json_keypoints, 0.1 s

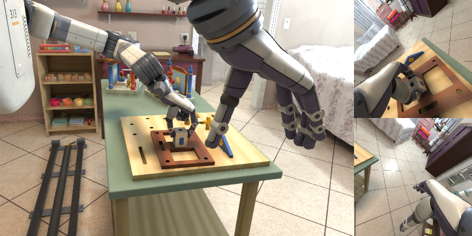R 484 -419 287, 0 0 -100, 100 0 0, 96, tips 15 -12 123, 21 106 124, 4 106 125, -13 107 122, -28 104 102. L 526 40 73, 0 -1 -100, -100 4 0, 32, tips 15 -22 124, 24 -69 125, 7 -69 125, -10 -40 63, -21 -40 57. Base. Camera 294 -704 439, 26 89 -38, 96 -26 5
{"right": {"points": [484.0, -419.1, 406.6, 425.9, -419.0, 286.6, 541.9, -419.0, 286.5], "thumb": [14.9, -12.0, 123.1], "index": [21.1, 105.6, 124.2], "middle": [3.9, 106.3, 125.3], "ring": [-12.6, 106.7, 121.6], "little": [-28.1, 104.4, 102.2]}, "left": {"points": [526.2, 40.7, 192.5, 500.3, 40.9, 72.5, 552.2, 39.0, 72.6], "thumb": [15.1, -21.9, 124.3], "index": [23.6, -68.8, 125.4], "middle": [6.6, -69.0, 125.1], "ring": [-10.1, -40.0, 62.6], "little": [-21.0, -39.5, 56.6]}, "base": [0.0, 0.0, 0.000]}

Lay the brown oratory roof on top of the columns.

{"right": {"points": [483.9, -419.1, 406.6, 425.8, -419.0, 286.7, 541.8, -419.0, 286.6]}, "left": {"points": [526.1, 40.7, 197.5, 507.8, 40.6, 77.5, 544.6, 39.3, 77.6], "thumb": [16.3, -39.4, 120.4], "index": [22.7, -58.9, 123.2], "middle": [5.6, -60.0, 122.2], "ring": [-10.1, -40.0, 60.2], "little": [-20.5, -40.3, 55.1]}, "base": [0.0, 0.1, 0.000]}
